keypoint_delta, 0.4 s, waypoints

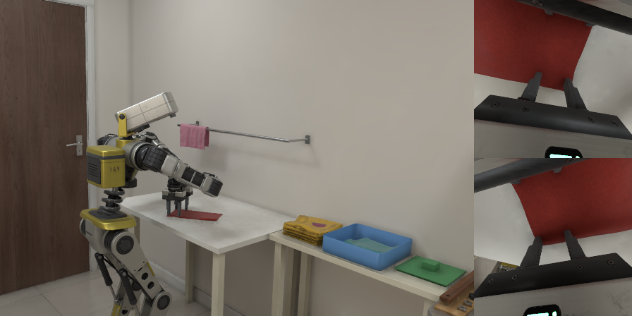R -299 631 2086, 0 100 0, 97 0 -23, 44. L -274 630 2188, 0 100 1, -97 0 24, 45. Base. Camera 649, 1 16 99, 100 -4 0

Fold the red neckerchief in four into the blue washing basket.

R500503500 L500504500500501500500501500 B500500500
